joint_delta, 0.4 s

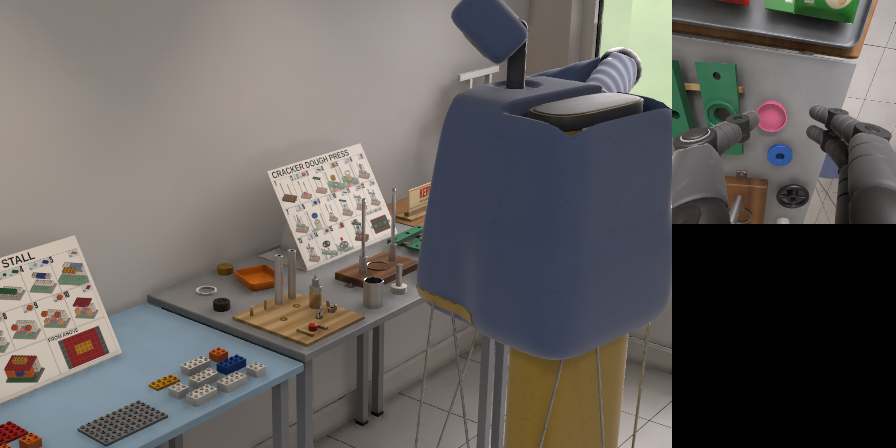R joints 110 69 -124 114 -74 0 -59, 616 -504 814, -1 0 -100, -98 -21 1, 64, tips 0 -44 177, 15 43 178, -15 43 178. Torso joints 636. Base. Camera -1339 1729 1815, 71 -63 -32, -66 -75 0

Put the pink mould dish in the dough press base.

R496473486493523500125501t500500500i500499500m500500500 B500500500
